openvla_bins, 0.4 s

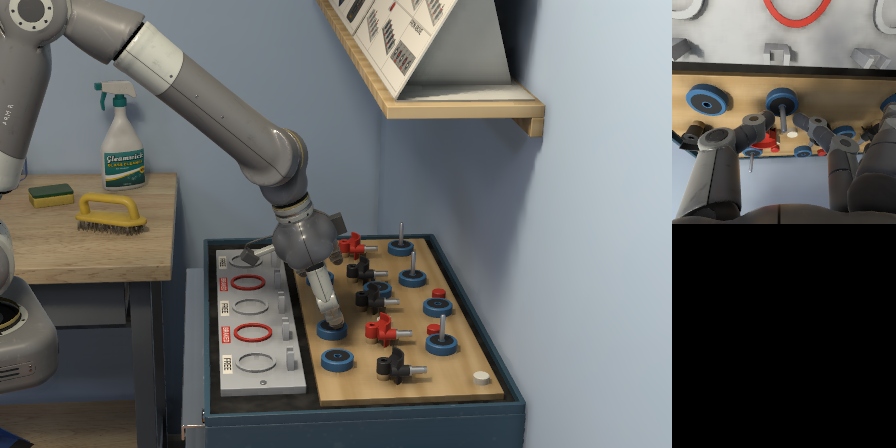R -6 133 1748, 31 84 45, -13 -43 89, 24, tips 0 -25 176, 30 125 157, 0 22 178, -30 125 157. Base. Camera 799, 2 -94 -35

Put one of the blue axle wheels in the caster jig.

128 129 128 128 128 128 32 128 131 128 128 128 128 128 124 128 128 128 128 128 128 128
